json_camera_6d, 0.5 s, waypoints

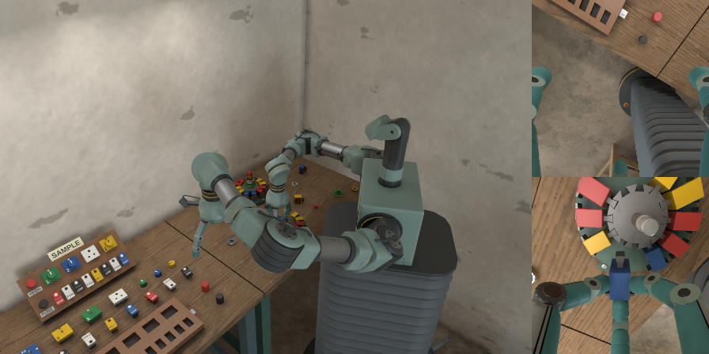R 47 170 1629, 1 83 55, 75 36 -56, 18, tips 0 -19 145, 15 9 145, -13 8 145. L -135 173 1158, 2 83 55, -29 -52 80, 142, tips 0 82 147, 71 -41 147, -71 -41 147. Base. Camera 1159, -2 -84 -55
{"right": {"position": [0.047, 0.170, 1.629], "rotation": [0.663, -0.420, 0.619, 0.748, 0.356, -0.560], "gripper": 0.018, "thumb": [0.000, -0.019, 0.145], "index": [0.015, 0.009, 0.145], "middle": [-0.013, 0.008, 0.145]}, "left": {"position": [-0.135, 0.173, 1.158], "rotation": [-0.955, 0.182, -0.233, -0.295, -0.523, 0.800], "gripper": 0.142, "thumb": [0.000, 0.082, 0.147], "index": [0.071, -0.041, 0.147], "middle": [-0.071, -0.041, 0.147]}, "base": [0.000, 0.000, 0.000]}

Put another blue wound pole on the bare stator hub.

{"right": {"position": [0.069, 0.179, 1.631], "rotation": [0.675, -0.418, 0.608, 0.737, 0.355, -0.574], "gripper": 0.005, "thumb": [0.000, -0.011, 0.142], "index": [0.005, 0.001, 0.139], "middle": [-0.005, 0.004, 0.141]}, "left": {"position": [-0.135, 0.174, 1.158], "rotation": [-0.958, 0.177, -0.226, -0.287, -0.525, 0.801], "gripper": 0.142, "thumb": [0.000, 0.082, 0.147], "index": [0.071, -0.041, 0.147], "middle": [-0.071, -0.041, 0.147]}, "base": [0.000, 0.000, 0.000]}
